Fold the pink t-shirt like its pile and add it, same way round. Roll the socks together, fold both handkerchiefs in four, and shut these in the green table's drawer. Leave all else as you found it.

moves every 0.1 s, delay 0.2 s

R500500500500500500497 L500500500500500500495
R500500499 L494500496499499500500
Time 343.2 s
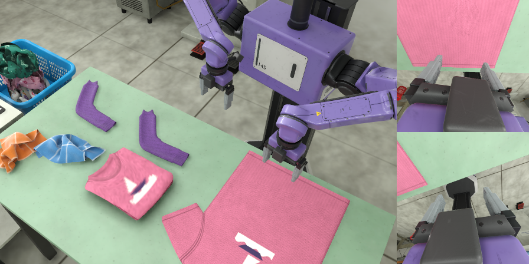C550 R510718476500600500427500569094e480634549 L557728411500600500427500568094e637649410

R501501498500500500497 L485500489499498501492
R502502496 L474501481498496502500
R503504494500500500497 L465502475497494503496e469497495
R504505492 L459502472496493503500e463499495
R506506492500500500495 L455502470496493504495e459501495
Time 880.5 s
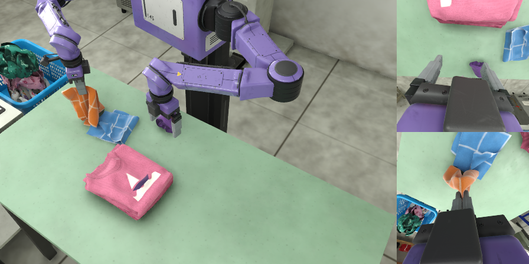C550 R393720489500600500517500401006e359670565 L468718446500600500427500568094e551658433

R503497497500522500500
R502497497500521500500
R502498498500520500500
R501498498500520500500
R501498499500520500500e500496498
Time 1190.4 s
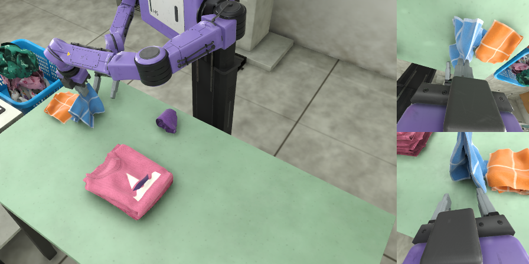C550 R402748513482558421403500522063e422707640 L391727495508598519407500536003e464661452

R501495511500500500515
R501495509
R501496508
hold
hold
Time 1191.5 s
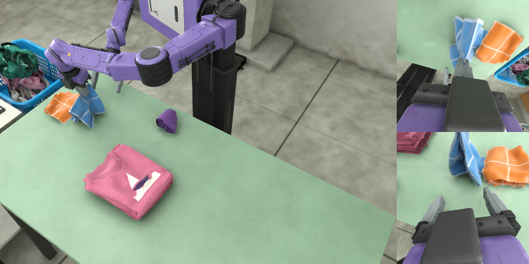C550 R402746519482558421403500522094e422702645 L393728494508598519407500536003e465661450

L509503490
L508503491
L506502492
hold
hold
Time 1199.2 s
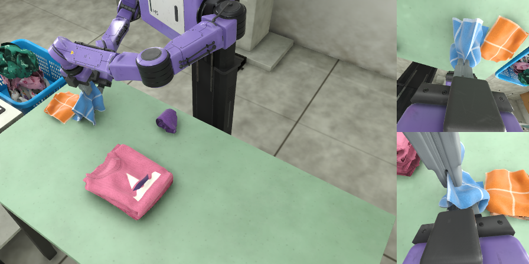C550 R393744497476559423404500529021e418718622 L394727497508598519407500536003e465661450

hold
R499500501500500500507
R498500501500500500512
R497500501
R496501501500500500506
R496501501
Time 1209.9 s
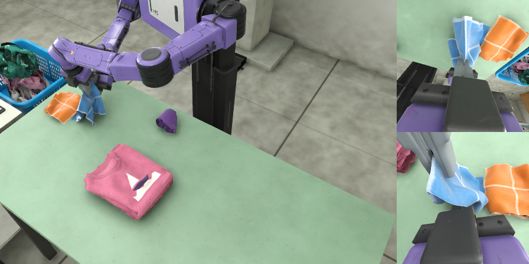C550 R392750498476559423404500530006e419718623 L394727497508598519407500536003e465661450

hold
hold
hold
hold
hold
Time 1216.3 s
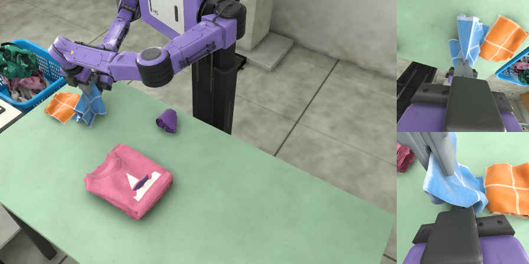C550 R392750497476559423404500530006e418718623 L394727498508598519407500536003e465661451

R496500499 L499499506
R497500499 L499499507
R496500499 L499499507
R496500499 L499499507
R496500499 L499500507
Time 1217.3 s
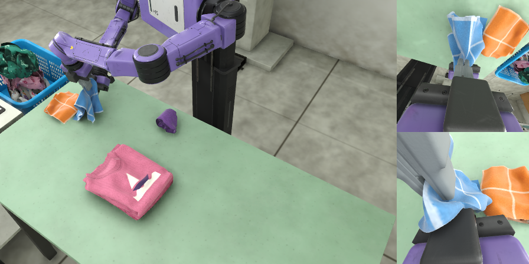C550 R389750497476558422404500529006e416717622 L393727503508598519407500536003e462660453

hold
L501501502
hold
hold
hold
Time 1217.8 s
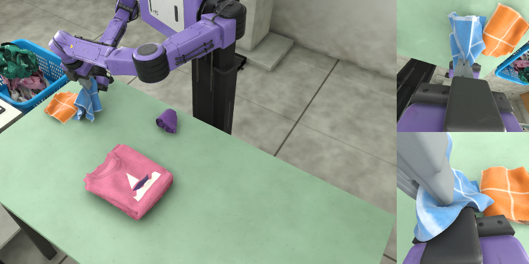C550 R388750497476558422404500529006e416717622 L393726504507598519407500536003e462660453

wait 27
R501499500 L501501500e500505500
R502499500 L500501499
R503499501 L500500497
R503499501501500500508 L500501495
L500500495
R501500500500500500510 L500500496
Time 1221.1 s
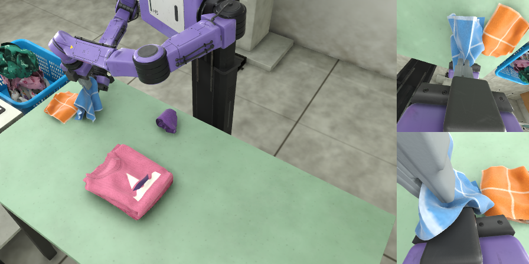C550 R389750497476559423404500530007e416717622 L393726503508598519407500536003e463661453

R501501500500500500506
hold
hold
R500500500500500500508
hold
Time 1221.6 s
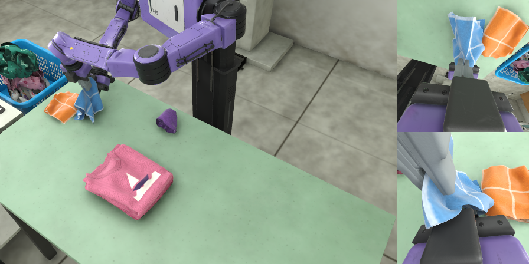C550 R390750497476559423404500529012e417717622 L393726502508598519407500536003e463661453

hold
hold
R500499500500500500508
hold
R500500500500500500508
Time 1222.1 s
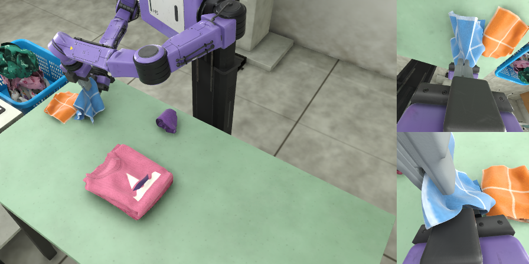C550 R389750497476559423404500529028e417717622 L393726502508598519407500536003e463661453

hold
hold
hold
hold
hold
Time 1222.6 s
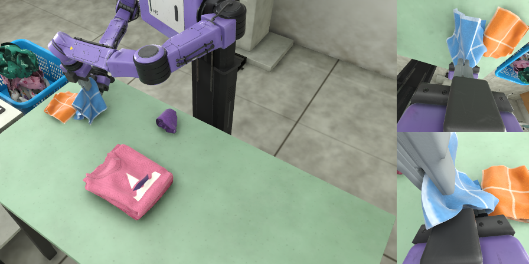C550 R389750497476559423404500529036e417717622 L393726502508598519407500536003e463661453

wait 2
R501499503
R502499506
R504500509
R505500510
R506500511 L500500499
R506500512 L500500498
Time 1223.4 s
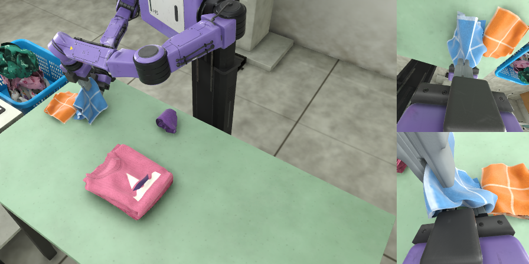C550 R391750500476559423404500529036e417716625 L393726502508598519407500536003e463661453

R507500513 L499500495
R508500513500500500503 L499500494
R508500513 L498500492
R509499513500499500504 L498500491
R509499514 L498500490
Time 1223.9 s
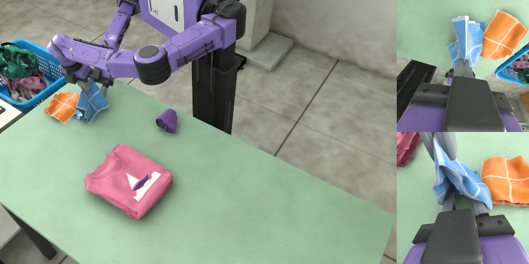C550 R394750505476559423404500529039e420713631 L393726500508598519407500536003e463661452

R509498515500499500503 L498500490
R509498515500499500500 L498500490
R509498514500498500504 L498500490
R508498512 L498500491
R507498509500498500500 L498500492
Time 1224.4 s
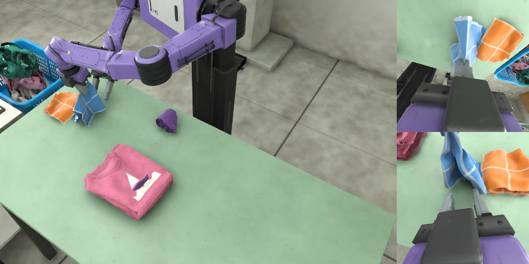C550 R398749512478559422404500528050e421708638 L392727495508598519407500536003e464660452

R504499505
R502500503 L500500497
hold
hold
L500500500
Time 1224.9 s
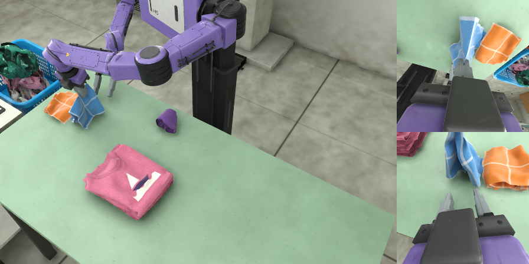C550 R400749515479559422403500526050e421706640 L391727493508598519407500536003e464660451

hold
R500500500500500500507
R499499503500501500500 L499499502499500501500e499504501
R498499507500501500507 L498497503e499502501
R498498511500502500500 L496496505498501501500
R498498513500502500508 L494495506498502501500
R497498514500503500500e513492510 L493495508497502501500
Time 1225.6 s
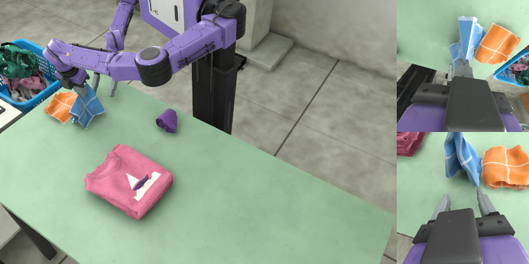C550 R399749516478559422404500527065e422705642 L391726494507598518407500536003e464661452

R497499514500502500507e515492510 L493495509497502501500
R497499514500502500500 L493495508497502501500
R497498514500502500507 L493496508498502501500
R497498513500503500500 L492498508498502501500
R497499511500503500508e512494507 L492499509498502501500
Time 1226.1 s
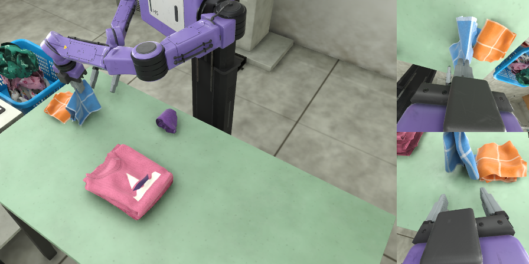C550 R398748522476559423405500530087e426700647 L387724497506599514408500539003e460659456

R498499508e511496504 L492500509498502501500
R499499505 L491500509499503501500
L490500509499503501500
R500500501 L490500510499503501500
L490500511499502501500e492504514
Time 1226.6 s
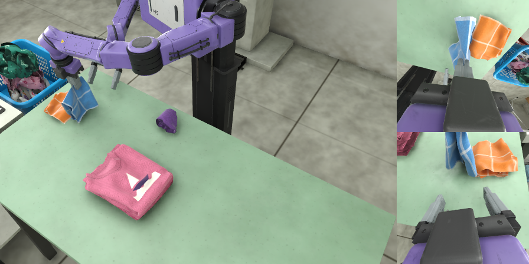C550 R397747527474559424406500533094e430698649 L384724501506599511410500543003e457658462

L490500510499502501500
L490501510499502501500
L490501509499502501500
L492501507
L493500506500501500500
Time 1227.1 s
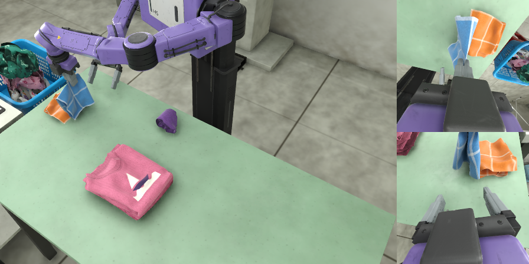C550 R397747527474559424406500533094e430698649 L379724506505599510411500546003e453660469

L496500504500501500500
hold
hold
hold
hold
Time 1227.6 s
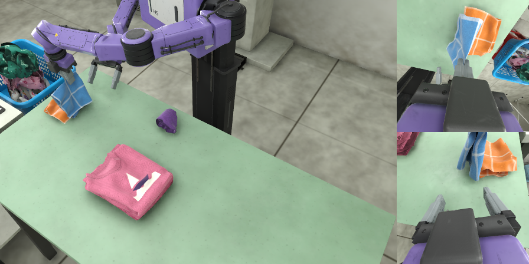C550 R397747527474559424406500533094e430698649 L377724508505599509412500547003e452660472

hold
L501501499
R501500499 L503503499500501500500
L504505498500501501500
R502500499500499500500 L506506497
R502500500 L507506496501501501500
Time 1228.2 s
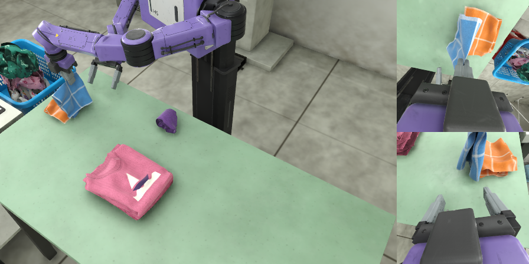C550 R397747527474559424406500533094e430698649 L378725508505599509412500548003e452660471

R502500499 L508507497501501501500
R503500499500499500500 L508507497501501501500
L508506497501501501500e507506488
R503500499500499500500 L508505496501500502500
R503500499500499500500 L509505496502500502500
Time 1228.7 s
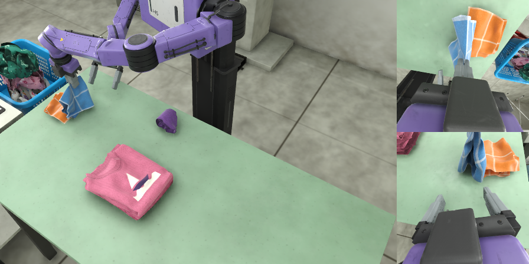C550 R398747526475559423405500531094e429698649 L381728506503599510413497549003e455661465

R503499499 L509504495502500503500
R503499499500499500500 L510504494502501504500
R503500499500498500500 L511504494503500505500
R503500499 L512504494503500506500
R503500499 L512504494503500506500
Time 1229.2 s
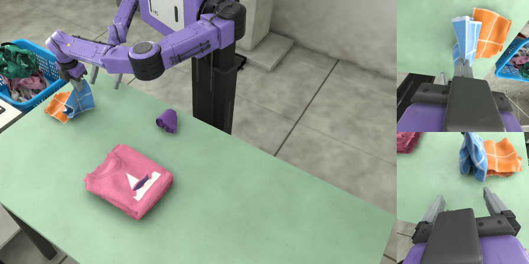C550 R400747526476559423404500530094e429698649 L385730504497599513413491549003e460663457

R503500499500499500500 L512504494503500506500
R503500499 L512504494504500506500e518508481
R503500499500499500500 L512505494504500506500e520510481
R503500499500499500500 L512506493504500506500e522511481
R503500499 L513508493504500507500
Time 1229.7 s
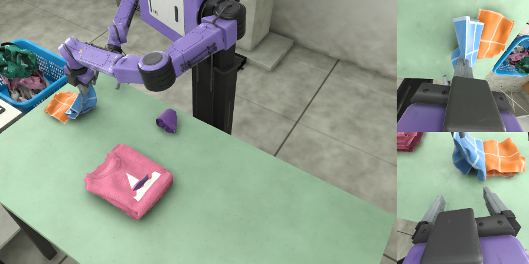C550 R401747525477559422404500528094e428698649 L390732501488598519414480548002e468665448

R502499499500499500500 L512508493504500507500
L512507493504500507500
R501500499500499500500 L510507494503500506500
L508506496503500505500
R501500500 L505503498
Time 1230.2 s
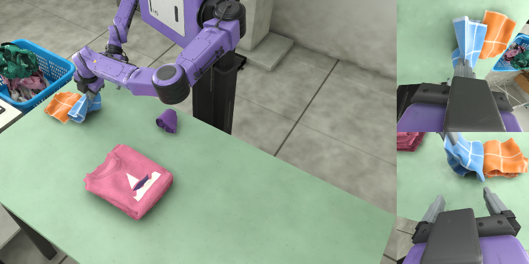C550 R402747525479559422404500527094e428698649 L396735498478594524417469546002e478669440

hold
L501500500
hold
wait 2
L501501499500499502500
L503502498500498504500
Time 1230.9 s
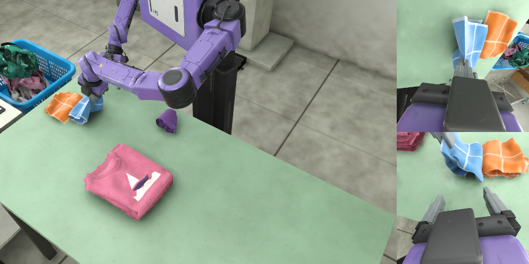C550 R402747525479559422404500526094e427698649 L397736497476594526418466545002e480670439

L505504497500496506500
L507505496500494507500
L508506496501493508500
L509506496501493509500e521510492
L509506495501493509500e522512493
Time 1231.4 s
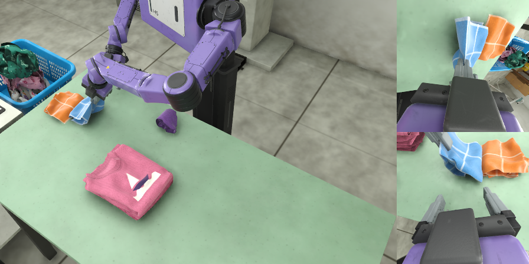C550 R402747525479559422404500526094e427698649 L399738496466591524418459540002e486671436

L509506495501493509500
L508507495500493508500
L508506496500493508500
L506505497500494507500
L505504497500496505500
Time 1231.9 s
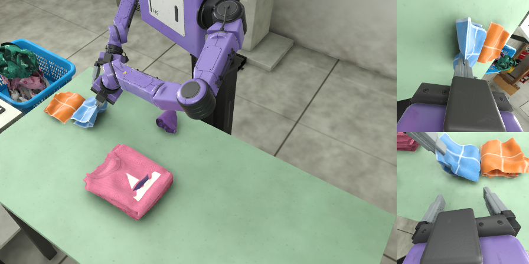C550 R402747525479559422404500526094e427698649 L403741494452585520420448531002e495676433

L503502498500498503500
L502501499
hold
hold
hold
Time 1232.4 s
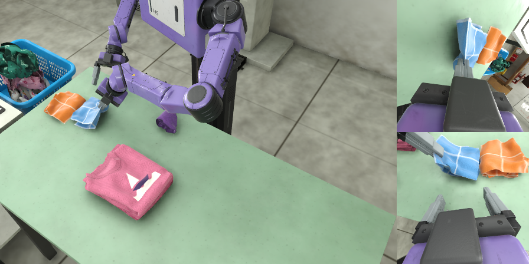C550 R402747525479559422404500526094e428698649 L404742493447583518422444528002e498678433

R490498507502501499495
R479496513505503498490
R468494520508505497500
R463494523510506497494
R460493525512507496500
R458492526513507495495
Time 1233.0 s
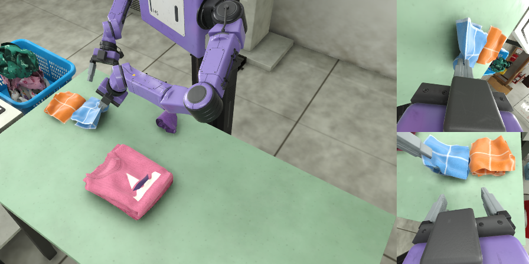C550 R392745531477566428405501531078e420691651 L404742493447583518422444528002e498678433

R457491526514507495500
R457492526514507495495
R460492524515507495500
R464493522514507494495
R470494517514507494500
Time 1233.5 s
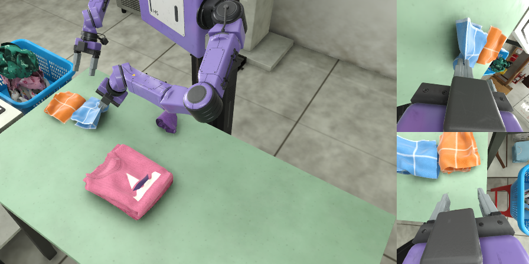C550 R374742543476581446409501541068e406678652 L404742493447583518422444528002e498678433

R475495513513506494495
R484496506512505495500
R491498500511503495497
R496499491511503494500
R498500484512502494497
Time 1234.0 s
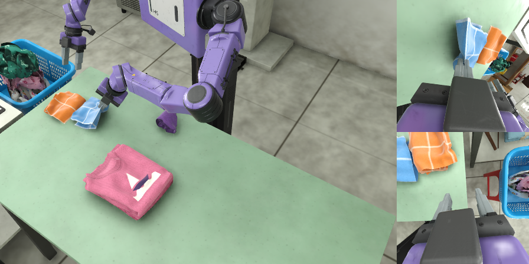C550 R364740548480591464413501549055e393668647 L404742493447583518422444528002e498678433

R498500476512503494500
R499501469512502493497
R501501462512502493500
R502500458511502493497
R503500456510501494500
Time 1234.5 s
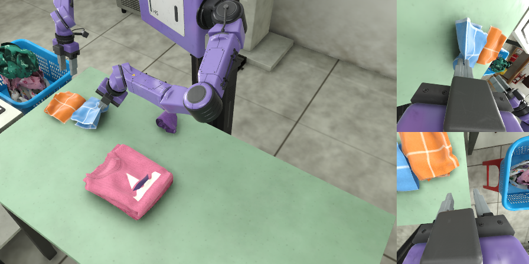C550 R363740537489598483415500553049e371640617 L404742493447583518422444528002e498678433

R503501457509501494497
R503501460508501495500
R503501463506501495497
R503502470504501497500
R503503477503500498500e500509475
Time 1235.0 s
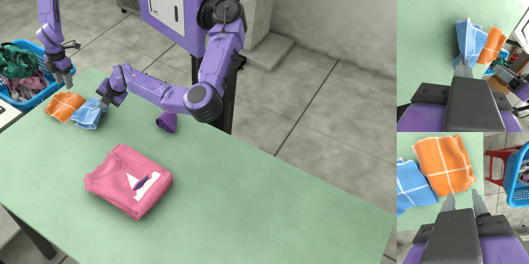C550 R364741518498600497416500555040e367635587 L404742493447583518422444528002e498678433

R503506484e500509482
R502509489
R502515492
R502518494
R502518496
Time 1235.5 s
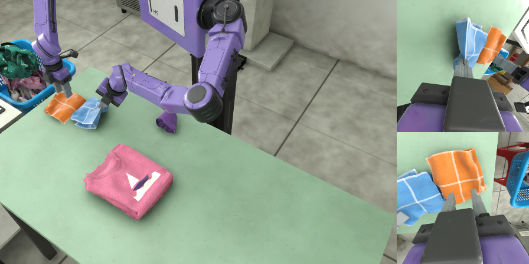C550 R365744510500600500416500555040e368639577 L404742493447583518422444528002e498678433

R501516498
R500513499
R500512500
R500511500
R500510501
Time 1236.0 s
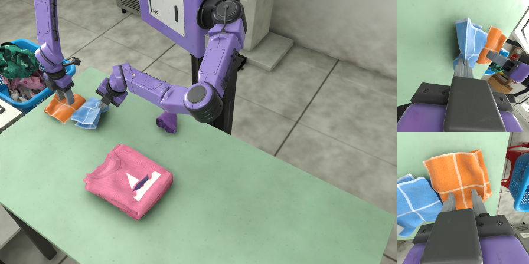C550 R366751509500600500416500555040e368642574 L404742493447583518422444528002e498678433

R500509500
R500507500
hold
hold
hold
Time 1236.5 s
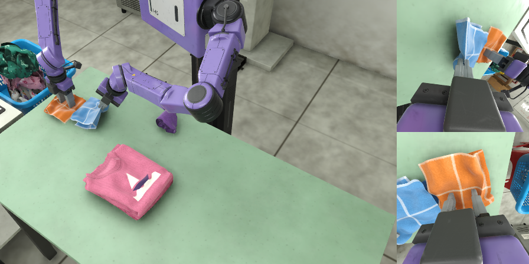C550 R366754509499600500416500555040e368644572 L404742493447583518422444528002e498678433

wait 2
R501503500 L501501499501499501500
R503503499 L502502498
R504503498 L504503496
R505503497 L505503496500500502500
R506503497 L506504495
R506502497e500504498 L506504496501500503500
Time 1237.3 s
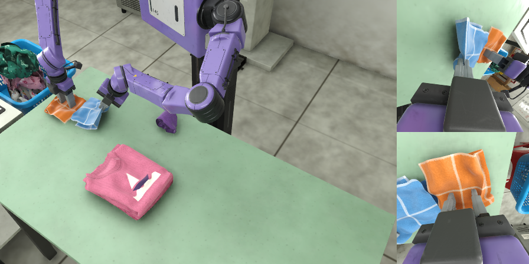C550 R366754509499600500416499555040e368644571 L405743492446582518422443527002e500678432

R506503497500500499500 L506505495
R506503497 L506505496501500503500
R506503497 L506505496
R506503497 L506505496501500503500
R506502497 L505505496
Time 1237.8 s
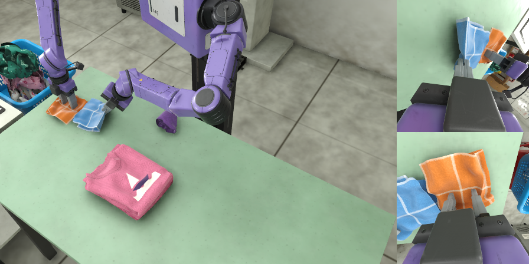C550 R368754507499600500416500555040e368644571 L408745491443580519424440526002e505680431

R505503497 L505506496501501502500
L504507497501501502500
L504507497501502503500
L504508497501502503500
L504508497501502503500
